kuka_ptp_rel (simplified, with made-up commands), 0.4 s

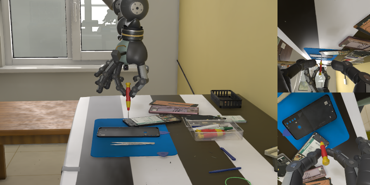R joints 81 4 -105 106 -72 -10 35, 344 61 800, -7 8 -99, -90 42 9, 5, tips 0 -12 144, 23 78 145, 0 11 146, -23 78 145. L joints 75 82 -117 112 -31 24 -63, 348 270 788, 0 -71 -71, 100 0 0, 29, tips 0 24 129, 23 -102 129, 0 -23 131, -23 -103 129. Torso joints 723. Base. Camera 321 -1054 1051, 4 97 -22, 100 -4 0

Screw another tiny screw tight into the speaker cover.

R: PTP_REL {A1 -1.30, A2 0.91, A3 0.78, A4 3.62, A5 -1.50, A6 -6.89, A7 50.53}
R: GRIP(0.0)
L: PTP_REL {A1 0.13, A2 0.09, A3 0.06, A4 0.12, A5 -0.17, A6 -0.01, A7 0.07}
SET_torso({t1 -1.1})
